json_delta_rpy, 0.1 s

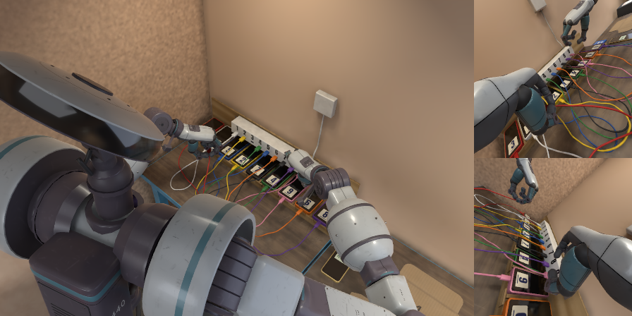R 652 -185 153, 44 15 -89, 53 75 39, 17, tips 24 31 134, 25 85 135, 9 54 93. L 615 139 132, 13 -17 -98, -65 73 -21, 0, tips 24 -47 132, 28 -66 135, 9 -54 87. Base. Camera -256 -379 1177, 62 29 -72, 41 -91 -1

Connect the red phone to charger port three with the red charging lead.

{"left": {"position": {"x": 5.3, "y": -5.2, "z": 0.3}, "rotation": {"roll": 1.2, "pitch": -0.3, "yaw": -4.0}}}
